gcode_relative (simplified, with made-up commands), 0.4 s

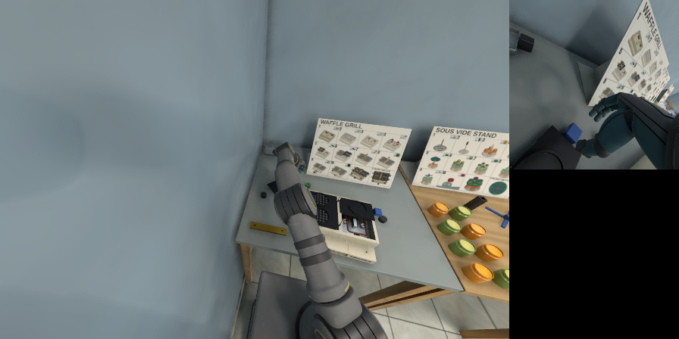R 649 98 68, 0 0 -100, 66 -75 0, 42, tips 12 12 104, 20 67 105, 5 67 105. Base. Camera 19 177 695, 69 15 -71, 21 -98 0

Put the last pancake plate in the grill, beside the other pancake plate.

G91 G1 X1.9 Y0.1 Z-29.3 A0.0 B0.0 C0.0 S42.7
